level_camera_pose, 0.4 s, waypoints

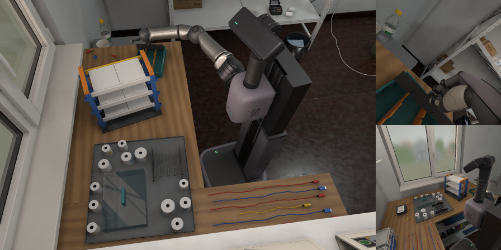R -246 1096 1324, -1 99 17, 4 -17 99, 0, tips 12 35 104, 21 43 105, 5 45 105, -9 36 47. Base. Camera 1207, 0 84 54, 100 0 0
R438774581499599517504483599000t500500500i500500500m500500500r500500500 B500500500

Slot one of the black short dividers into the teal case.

R438776581499599516504484599000t506535478i494480489m499483490
